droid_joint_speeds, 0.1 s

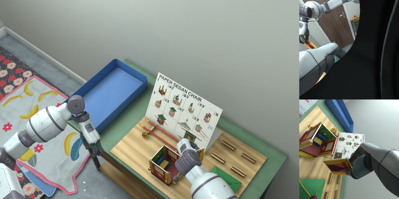R joints 111 41 -86 110 52 -58 2, 790 -46 266, 51 -25 -82, 43 90 -1, 0, tips 21 48 153, 30 68 154, 6 67 154. L joints 61 68 -28 103 116 -100 -62, 533 398 216, -21 -1 -98, 13 99 -4, 40, tips 22 -28 153, 30 -88 154, 6 -88 155. Torso joints 462. Base. Camera 97 -447 1761, 44 41 -80, 60 -80 -8

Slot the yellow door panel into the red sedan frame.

[0.06, -0.01, 0.04, 0.10, 0.48, 0.27, -0.65, 1.00, 0.000, 0.000, 0.000, 0.000, 0.000, 0.000, 0.000, 0.000, 0.000, 0.01, -0.01, 0.00, 0.00, 0.00, 0.00, 0.00, 0.66, 0.000, 0.000, 0.000, 0.000, 0.000, 0.000, 0.000, 0.000, 0.000, -0.001, 0.000, 0.000, 0.00]
